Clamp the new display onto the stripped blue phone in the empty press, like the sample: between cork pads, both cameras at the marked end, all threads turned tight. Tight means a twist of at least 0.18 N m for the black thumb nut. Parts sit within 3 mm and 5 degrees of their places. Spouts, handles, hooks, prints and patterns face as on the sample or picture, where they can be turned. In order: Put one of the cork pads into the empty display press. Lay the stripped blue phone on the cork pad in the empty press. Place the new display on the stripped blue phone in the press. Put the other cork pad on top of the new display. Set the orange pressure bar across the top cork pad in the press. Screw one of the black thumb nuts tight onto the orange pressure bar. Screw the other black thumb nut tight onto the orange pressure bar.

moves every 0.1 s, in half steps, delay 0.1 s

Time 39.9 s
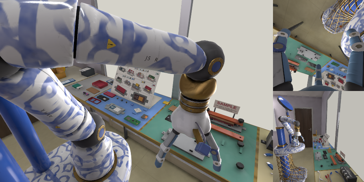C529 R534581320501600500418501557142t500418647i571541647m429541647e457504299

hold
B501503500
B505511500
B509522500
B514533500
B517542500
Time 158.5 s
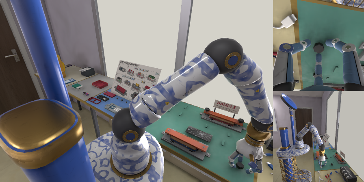C529 R615649353500600500450500587044t500470647i526515647m474515647e561526351

Rt500505500m505497500
Rt500505500i495497500m505497500
Rt500505500i495497500m505497500
Rt500505500i495497500m505497500
Rt500505500i497499500m505497500
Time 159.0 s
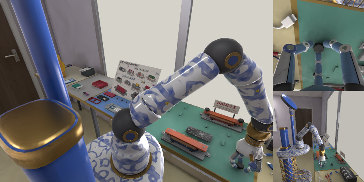C529 R615649353500600500450500587029t500477647i519511647m480511647e561526351

Rt500505498i492496497m508496497
Rt500517491i477488486m522488486
Rt500527484i466480474m534481474
R500498500t500530481i463479469m537479469
R500494500t500528482
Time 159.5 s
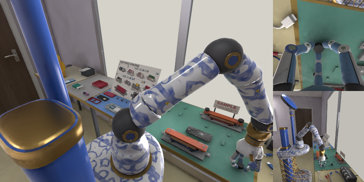C529 R615649353500600500450500587023t500481646i517509646m483510646e561526351

R500484500m536479470
R500474500
R496460502500498500500t500527483
R488442507500496500500
R476436515500484500500
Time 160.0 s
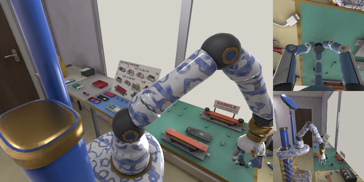C529 R615642353500600500449500586022t500482645i517510646m483510646e558522351

R463444524500464500500
R453462529502448501500
R449476531502442501500
R447488534499440502500
R444494535499438502500
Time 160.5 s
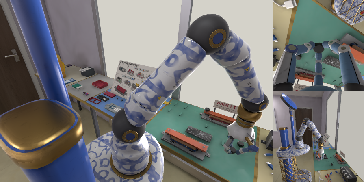C529 R604630360501600500420500559022t500482645i517510646m483510646e547511349

R444498535500438500500
R442500534502440501500
R445500533501442503500
R451500530499446502500
R459500526500458500500
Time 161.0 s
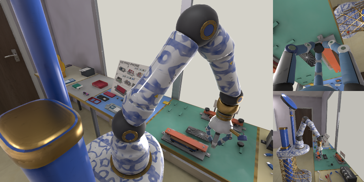C529 R589630370500600500400500507022t500482645i517510646m483510646e540506349

R464500522502470501500
R476500515502482501500
R486504510502492501500
R492506505
R497506501
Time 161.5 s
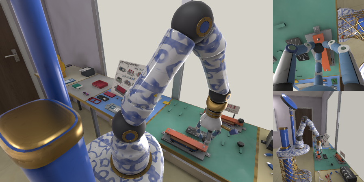C529 R582631374500600501401500486022t500482645i517510646m483510646e537504350

R500504500
R500502500
Rt500527484i463480470m537479469
hold
R500500500
R500502500
R503506499498498499500
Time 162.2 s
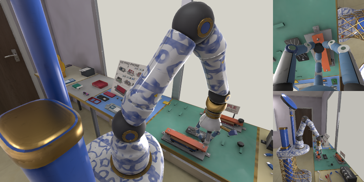C529 R581632374500600501401500487022t500482645i517510646m483510646e537505350

R504510498
R504510498
R504510498
R504510498
R501510498
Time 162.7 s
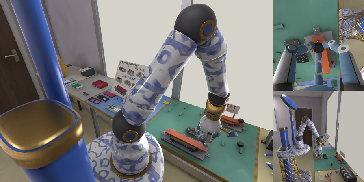C529 R582634374500600500401500486022t500482645i517510646m483510646e539506351

R500510500
R500508500
R500508500
R500510500
R500510500
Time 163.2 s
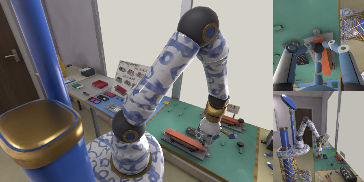C529 R583637374500600500401500486022t500482645i517510646m483510646e541507351

R500510500
R500508500
R500498500
hold
hold
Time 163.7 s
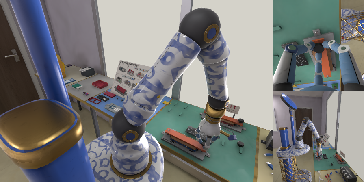C529 R583638374500600500401500486022t500482645i517510646m483510646e542508351

hold
R500500500
hold
R500500500500514500500
R500500500500542500500
R500500500500570500500
R500500500500590500500t500526485i463481470
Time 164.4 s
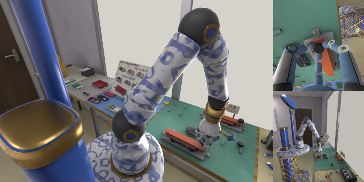C529 R583638374500600500400500500022t500482645i517510646m483510646e542508352

R500500500500602500500
R500500500500604500500
R500500500500606500500
R502500501500604500500
R502500501500606500500
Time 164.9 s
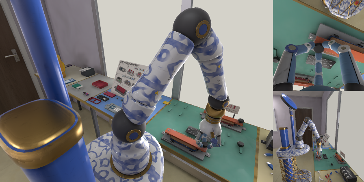C529 R582638374500600500439500579022t500482645i517510646m483510646e539508359

R500500500499604502500
R498500499499604502500
R500500500498606499500e488504537
R500500500498606499500
R500500500500606500500
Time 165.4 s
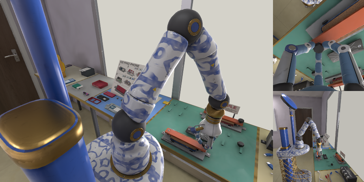C529 R583638373500600500532500595022t500482645i517510646m483510646e537508367

R500500500500606500500
R500500500500606500500
R500500500500606500500
R500500500500604500500
R500500500498604499500e485512538
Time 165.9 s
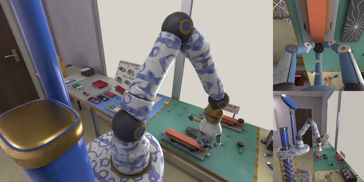C529 R582638374500600500597500525022t500482645i517510646m483510646e534510375

R500500500498604499500
R500500500501606498500
R500500500501604498500
R500500500500604500500e485518541
R502500501500604500500
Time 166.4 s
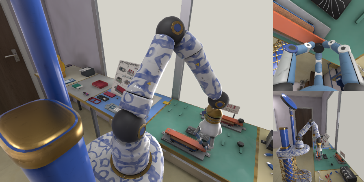C529 R582638373500600500575500433022t500482645i517510646m483510646e531513384

R502500501500606500500
R500500500500606500500
R499500502500606500500
R500500500500604500500
R500500500500606500500e487530539
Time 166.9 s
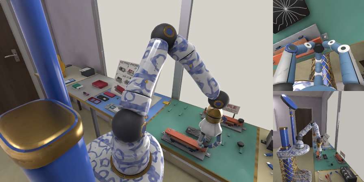C529 R583638374500600500486500401022t500482645i517510646m483510646e527519394

R500500500498604499500
R500500500498604499500
R500500500500606500500
R500500500500582500500
R500500500500540500500
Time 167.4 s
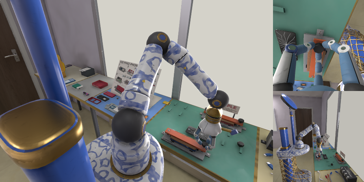C529 R583638374500600499410500456022t500482645i517510646m483510646e524527403

hold
R500500500500502500500
R500500500
hold
R498500499
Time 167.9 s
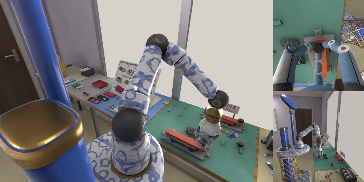C529 R583638374500600499403500474022t500482645i517510646m483510646e524528405

R496500499
R496502499
hold
hold
hold
R500502500
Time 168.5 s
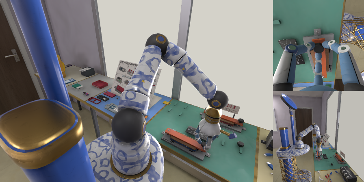C529 R582639374500600499404500474022t500482645i517510646m483510646e523528405

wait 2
Rt500520490i470486480m530484479
Rt500507497i489495495m512494495
Rt500499500i500500501m500500501
Rt500499500i501500500m499500500
Rt500499500i501501500m499501500
Rt500498499i501501499m499501499
Rt500494499i505503499m495503499
Rt500493500i506504499m494503499
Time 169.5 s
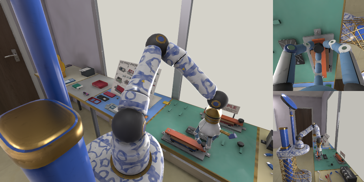C529 R582639374500600499404500474028t500479646i519511647m480511647e524528405

Rt500495501i505503500m495503500
Rm498501500
hold
hold
R500498500500472500500
R500498500500442500500
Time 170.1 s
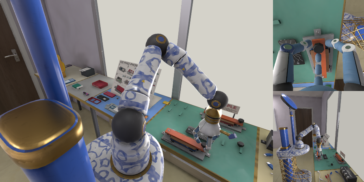C529 R582639374500600499404500474040t500472646i524514646m475514646e524528405

R500500500500418500500
R500500500500402500500
R500500500500394500500
R500500500500392500500e514474468
R500500500500394500500
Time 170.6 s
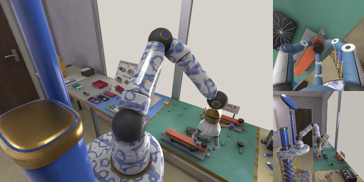C529 R582639374500600500449500414040t500472646i524514646m475514646e526521397

R500500500500394500500
R501498498500392500500
R500498500499394502500
R500500500499392502500
R500500500500392500500
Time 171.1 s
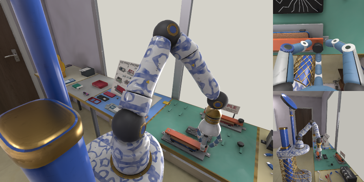C529 R582639374500600500545500411040t500472646i524514646m475514646e530515388

R498500499502394501500e510486466
R500500500502394501500
R500500500500392500500
R500498500500394500500
R500500500500392500500
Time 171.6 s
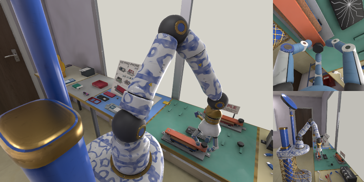C529 R582639374500600500599500489040t500472646i524514646m475514646e533511378

R500500500500392500500
R500500500499392502500
R500498500499394502500
R500500500500392500500
R500500500500394500500
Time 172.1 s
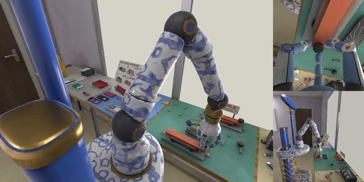C529 R582639374500600500562500579040t500472646i524514646m475514646e536509369

R500500500500392500500
R500500500502392501500
R498500499502394501500e510498478
R500500500500394500500
R500500500500394500500
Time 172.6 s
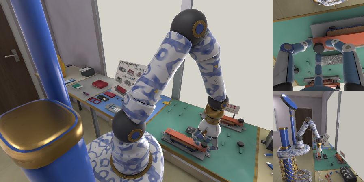C529 R582639374500600501468499595040t500472646i524514646m475514646e539508362

R500500500500392500500
R500500500500394500500
R500500500500394500500
R500500500500394500500
R498500499500400500500
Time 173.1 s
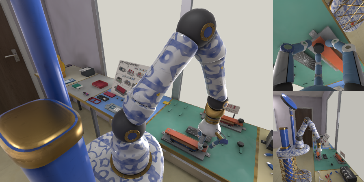C529 R582639374500600500403500524040t500472646i524514646m475514646e542508354

R500500500500436500500
hold
hold
hold
R498498499500504500500t500504500i497498500m503498500
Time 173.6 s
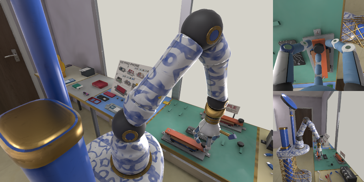C529 R582639374500600500403500477040t500472646i524514646m475514646e543509351

R498498499500508500500
R500500500500522500500t500504500m503498500
R502500501500538500500t500504500i497498500m503498500
R500500500500568500500t500504500i497498500m503498500
R500500500500594500500t500504500i497498500m503498500
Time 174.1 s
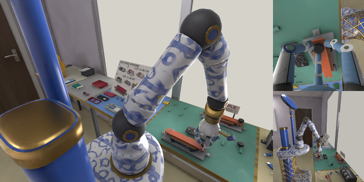C529 R582639374500600500400500493032t500477646i521512646m478512646e543509352

R500500500500606500500t500504500i497498500m504498500
R500498500500608500500t500499500i497498500
R500498500500608500500t500505498i493497498m506497498
R500500500500610500500t500517491i479489488m520488488
R500500500500610500500t500528484i467482476m532481476
